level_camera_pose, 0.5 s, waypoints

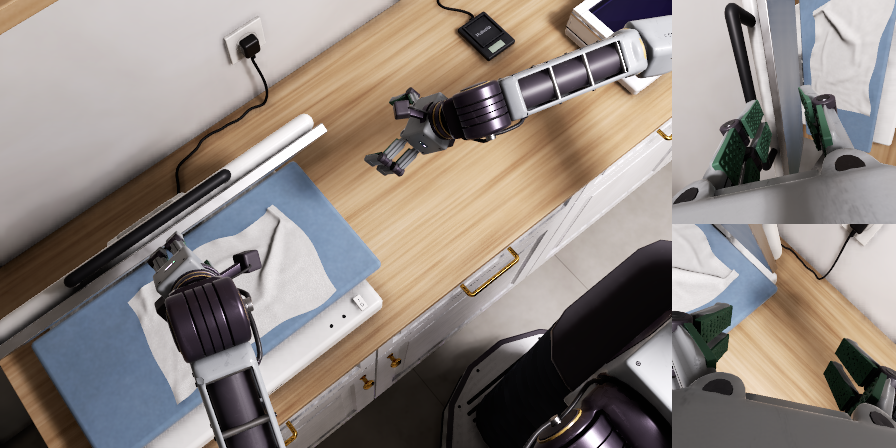R 44 1132 625, -59 77 24, 38 0 93, 112. L -243 905 312, -34 77 53, 61 62 -50, 46. Camera 1377, -4 93 38, 100 4 0
R511783406441577524538500593112 L439726328466577553561562450046

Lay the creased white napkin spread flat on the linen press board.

R511783407 L437719340462578550547563438046
